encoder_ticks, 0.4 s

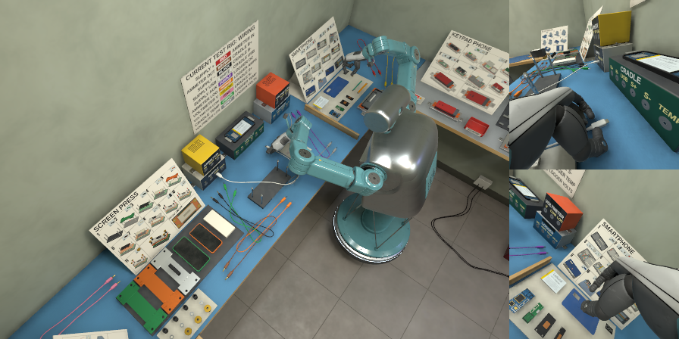R joints 150 72 -81 123 -83 100 -125, 470 -310 220, 0 4 -100, 100 -7 0, 11, tips 15 28 124, 15 65 125, 6 44 75. L joints 126 21 -112 99 -116 101 -5, 659 176 7, 54 -3 -84, -5 -100 0, 10, tips 17 -29 106, 17 -66 108, 7 -43 74. Torso joints 88. Base. Camera 186 1122 1474, 27 -46 -85, -86 -50 -1
3759,2872,1131,3445,1098,3184,630,11,15,28,124,15,65,125,6,44,75,3484,2289,770,3176,724,3195,1987,10,17,-29,106,17,-66,108,7,-43,74,88,0,0,2048

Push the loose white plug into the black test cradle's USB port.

3760,2872,1132,3444,1099,3185,629,11,15,28,124,14,65,126,6,44,75,3474,2279,758,3159,721,3184,1994,10,17,-30,106,17,-64,108,7,-44,74,87,0,0,2048
